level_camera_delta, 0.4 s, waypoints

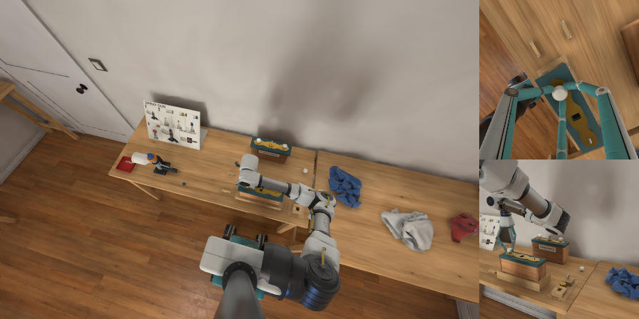R 42 1068 365, 0 100 0, 96 0 27, 26, tips 0 -18 198, 20 4 199, -12 16 199. Base. Camera 1245, 0 89 45, 100 0 0

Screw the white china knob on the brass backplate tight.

R499496500500501500505t500497500i502501500m498501500 B500500500
